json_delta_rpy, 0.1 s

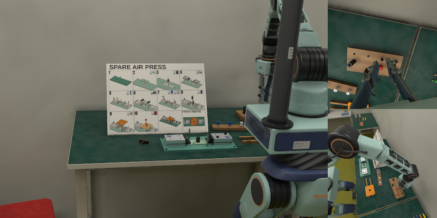R 619 -121 89, 0 0 -100, 43 -90 0, 24. Base. Camera -1107 630 649, 93 -15 -33, -15 -99 3

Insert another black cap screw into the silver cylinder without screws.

{"arm": {"position": {"x": 0.0, "y": -0.6, "z": 0.4}, "rotation": {"roll": 0.1, "pitch": 0.0, "yaw": 0.1}}}
